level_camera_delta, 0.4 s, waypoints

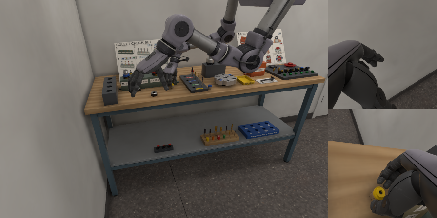R 31 500 1228, 0 100 0, -56 0 -83, 32, tips 15 23 125, 23 70 125, 5 70 125, -11 40 66, -27 37 59. L -63 272 625, 0 100 0, 99 0 17, 96, tips 15 12 123, 26 -105 124, 5 -106 125, -16 -106 122, -40 -102 103. Base. Camera 1357, -2 49 87, 100 5 0

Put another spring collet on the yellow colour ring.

R500503500500500500486t500507500i500492500m500492500r500500500l500500500 L500500500 B500500500
